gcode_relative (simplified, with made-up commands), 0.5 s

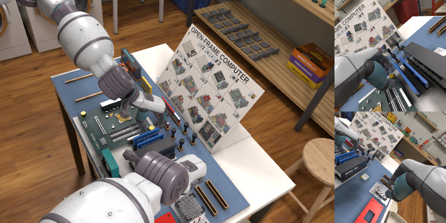R 751 -429 183, 0 0 -100, 95 32 0, 10, tips 21 36 154, 24 79 154, 9 54 93. L 798 -109 58, -1 0 -100, -100 9 1, 26, tips 20 -34 154, 34 -80 155, 9 -80 154. Camera 501 -738 926, 33 58 -75, 91 -41 8

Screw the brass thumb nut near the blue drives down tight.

T1 G91 G1 X-0.1 Y-0.3 Z0.0 A0.0 B0.0 C0.0 S9.3
T2 G91 G1 X-1.6 Y-2.0 Z-3.1 A0.1 B-0.6 C32.6 S24.7
